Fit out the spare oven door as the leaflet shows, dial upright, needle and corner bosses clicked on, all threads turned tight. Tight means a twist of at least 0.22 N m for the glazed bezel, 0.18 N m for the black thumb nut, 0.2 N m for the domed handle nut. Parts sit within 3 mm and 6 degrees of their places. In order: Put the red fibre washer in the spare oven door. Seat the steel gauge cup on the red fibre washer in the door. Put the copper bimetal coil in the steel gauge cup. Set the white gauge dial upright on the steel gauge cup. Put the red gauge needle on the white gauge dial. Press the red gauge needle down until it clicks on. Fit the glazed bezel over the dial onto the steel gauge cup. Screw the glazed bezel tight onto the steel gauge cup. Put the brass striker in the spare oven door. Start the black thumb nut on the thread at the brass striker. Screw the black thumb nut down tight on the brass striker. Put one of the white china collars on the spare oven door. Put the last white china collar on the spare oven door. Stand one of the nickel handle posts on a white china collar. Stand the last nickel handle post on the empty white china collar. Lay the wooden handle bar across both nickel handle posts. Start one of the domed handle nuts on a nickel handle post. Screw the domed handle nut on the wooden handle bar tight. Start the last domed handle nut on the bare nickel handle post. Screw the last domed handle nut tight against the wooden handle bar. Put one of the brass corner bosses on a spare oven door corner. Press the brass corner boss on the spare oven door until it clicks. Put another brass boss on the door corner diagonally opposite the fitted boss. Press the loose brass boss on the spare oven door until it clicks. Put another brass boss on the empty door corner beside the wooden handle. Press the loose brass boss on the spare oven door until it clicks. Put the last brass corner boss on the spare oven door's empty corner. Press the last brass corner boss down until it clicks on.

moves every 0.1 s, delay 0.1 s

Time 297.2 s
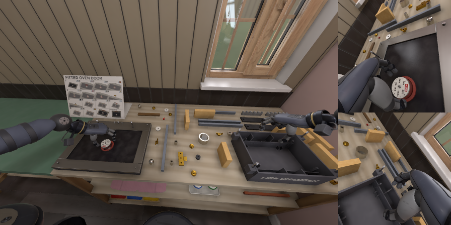C542 R617604327500600500455500589063t515508624i523586626m506586625r490540566l479539560e639563228 L415635340500600500413500450067t515497624i524415626m506416625r490460562l478460556e365559262 E508542

L500487499r500500502
L500488500r500500502l501500501
L500493500r500500502
L500497500
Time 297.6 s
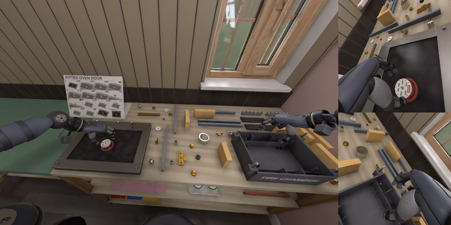C542 R617604327500600500455500589063t515508624i523586626m506586625r490540566l479539560e639563228 L415630340500600500413500450061t515491624i524415626m506415625r490460565l479460559e365558260 E508542

hold
hold
hold
Lt500502501i499497501m500505499
Lt500509501i497490501m499521490
